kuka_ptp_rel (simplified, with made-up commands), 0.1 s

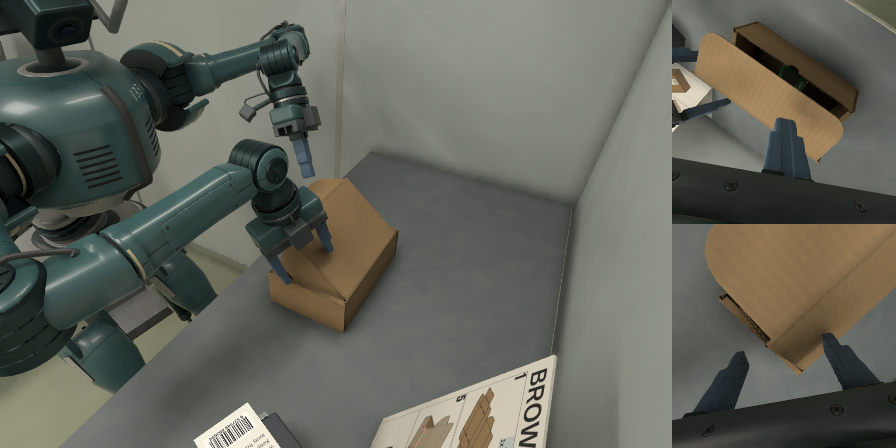R joints 91 28 -84 101 -94 79 -72, 478 -25 131, 20 25 -95, 54 78 32, 78. L joints 104 59 -85 130 -91 72 -100, 413 139 199, 40 -33 -86, -3 93 -37, 0. Torso joints 332. Base. Camera 687 -493 596, -26 75 -60, 94 34 3

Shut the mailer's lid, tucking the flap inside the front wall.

R: PTP_REL {A1 0.00, A2 0.07, A3 0.01, A4 0.10, A5 -0.01, A6 -0.01, A7 0.03}
R: GRIP(77.8)
L: PTP_REL {A1 -2.12, A2 0.51, A3 -1.40, A4 2.26, A5 -5.38, A6 -1.95, A7 0.02}
